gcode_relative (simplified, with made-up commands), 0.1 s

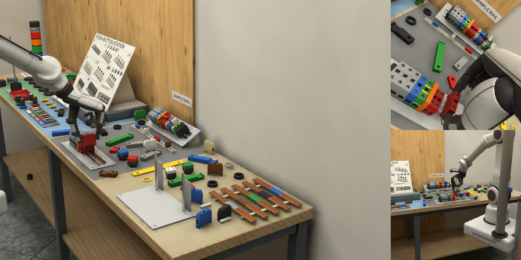R 538 -114 858, -1 -2 -100, 92 -38 0, 27, tips 21 33 176, 21 98 178, 9 64 89, -14 60 79, -31 60 72. Base. Camera -709 -1437 1532, 77 53 -34, 57 -82 0

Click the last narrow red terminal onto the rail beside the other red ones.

G91 G1 X0.6 Y-0.2 Z-3.1 A0.0 B0.0 C0.0 S11.7
